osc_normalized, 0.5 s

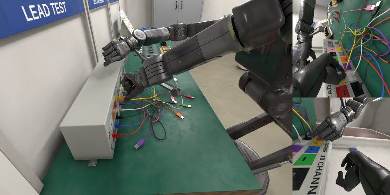R 727 38 195, 84 33 -42, -17 91 37, 6, tips 17 31 106, 18 62 108, 6 43 74, -10 40 66, -21 39 59. L 638 126 94, 64 -1 -77, 1 100 0, 0, tips 17 -38 124, 18 -52 126, 7 -44 68, -10 -41 60, -21 -40 55. Base. Camera 572 622 431, -2 -83 -56, -100 4 -2

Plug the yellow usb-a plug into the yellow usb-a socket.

[0.000, 0.000, 0.000, 0.000, 0.000, 0.000, 0.87, 0.000, 0.000, 0.000, 0.000, 0.000, 0.000, 0.000, 0.000, 0.000, 0.000, 0.000, 0.000, 0.000, 0.000, 0.000, 0.008, -0.006, 0.002, 0.000, 0.000, 0.000, 0.99, 0.000, 0.000, 0.000, 0.000, 0.000, 0.000, 0.000, -0.007, -0.024, -0.005, -0.010, -0.019, -0.002, -0.008, -0.021, 0.000, 0.000, 0.000]
